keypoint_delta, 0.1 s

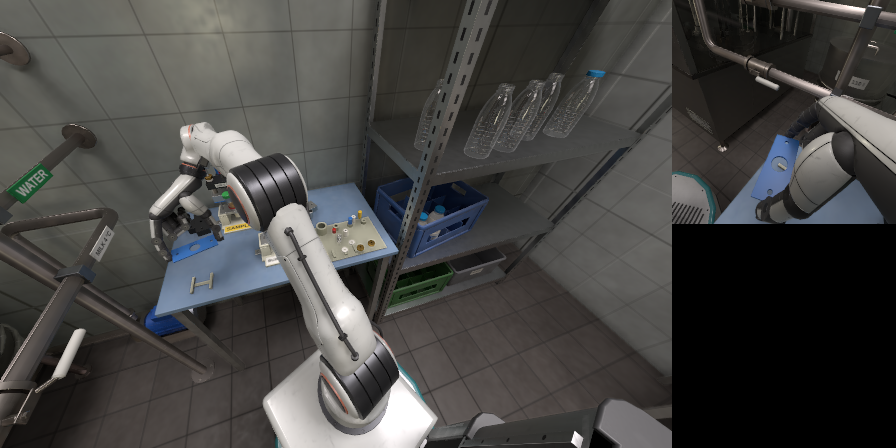R -403 488 410, 25 89 -38, -83 0 -55, 77, tips 21 -1 177, 21 131 178, 9 63 89, -14 60 80, -31 59 72. Base. Camera 1461, 0 70 71, 100 0 0

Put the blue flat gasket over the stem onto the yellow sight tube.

R530461523487499485508500507t500512501i500488501m500500500r500500500l501500500 B500500500
